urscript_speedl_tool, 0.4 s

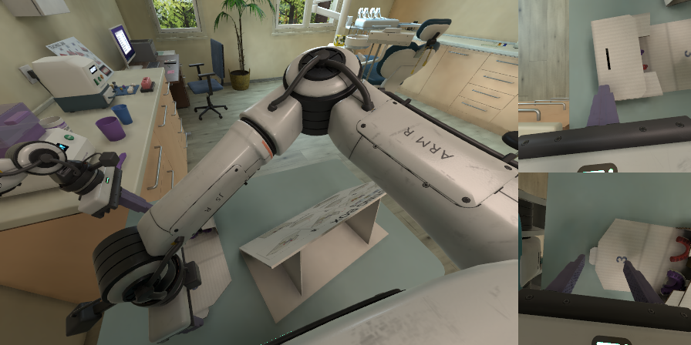R -147 468 77, -2 100 3, -41 -3 91, 80. L -320 446 291, 34 93 17, 42 1 -91, 0. Base. Camera 1368, 0 70 71, 100 0 0

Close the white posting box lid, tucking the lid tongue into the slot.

speedl(in_tool([0.000, 0.002, 0.004, -0.01, -0.01, 0.00]), a=5) # right
rq_move(96) # right
speedl(in_tool([0.000, 0.000, 0.000, 0.00, 0.00, 0.00]), a=5) # left
rq_move(255) # left
set_base([0.000, 0.000, 0.000])
